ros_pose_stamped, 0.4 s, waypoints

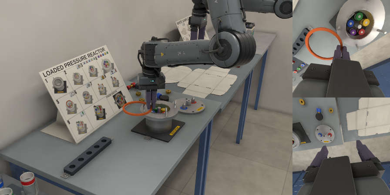R 200 -270 1099, 0 0 -100, 0 -100 0, 94. L 210 190 966, 0 0 -100, -80 -60 0, 7. Base. Camera -273 1154 1510, 42 -80 -43, -88 -47 1
right_pose: {position: {x: 0.2000, y: -0.2699, z: 1.0993}, orientation: {x: 1.000, y: 0.000, z: 0.000, w: 0.000}}
right_gripper: {position: 0.0940}
left_pose: {position: {x: 0.2102, y: 0.1899, z: 0.9658}, orientation: {x: 0.896, y: -0.445, z: 0.000, w: 0.001}}
left_gripper: {position: 0.0075}
base: {forward: 0.0000, left: 0.0000, turn_left: 0.000}

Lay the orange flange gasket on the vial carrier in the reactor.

right_pose: {position: {x: 0.2004, y: -0.2697, z: 1.0994}, orientation: {x: 1.000, y: 0.000, z: 0.000, w: 0.000}}
left_pose: {position: {x: 0.2096, y: 0.0833, z: 0.9772}, orientation: {x: 0.990, y: -0.143, z: -0.001, w: -0.001}}
left_gripper: {position: 0.0000}
base: {forward: 0.0001, left: 0.0000, turn_left: 0.000}
